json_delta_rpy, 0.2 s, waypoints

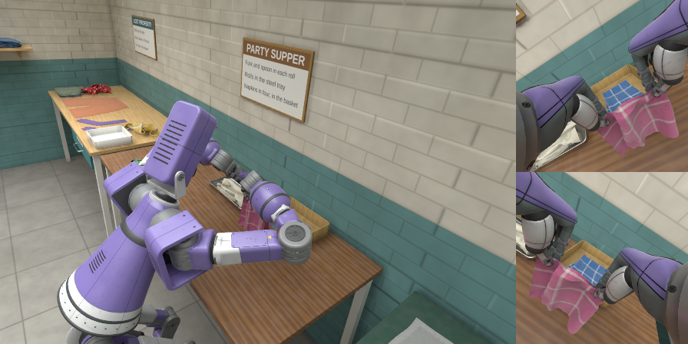R 503 -55 207, 9 12 -99, 99 9 10, 0, tips 15 34 125, 18 49 125, 5 49 124, -13 46 122. L 503 55 207, 9 -12 -99, -99 5 -10, 0, tips 14 -35 125, 18 -49 125, 4 -47 125, -13 -47 121. Base. Camera -221 -848 937, 57 68 -46, 79 -61 7

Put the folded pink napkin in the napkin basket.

{"right": {"position": {"x": 7.0, "y": -0.4, "z": -1.0}, "thumb": {"thumb_x": 1.9, "thumb_y": 23.1, "thumb_z": -9.0}, "index": {"index_x": 1.8, "index_y": -14.8, "index_z": -5.6}, "middle": {"middle_x": 0.2, "middle_y": -3.9, "middle_z": -2.0}}, "left": {"position": {"x": 7.0, "y": 0.1, "z": -0.5}, "thumb": {"thumb_x": 3.8, "thumb_y": -24.6, "thumb_z": -9.6}, "index": {"index_x": 2.1, "index_y": 14.5, "index_z": -6.2}, "middle": {"middle_x": 0.7, "middle_y": 4.1, "middle_z": -2.2}, "ring": {"ring_x": 0.0, "ring_y": 0.1, "ring_z": 0.0}}, "base": {"forward": 0.1, "left": 0.1, "turn_left": 0.0}}
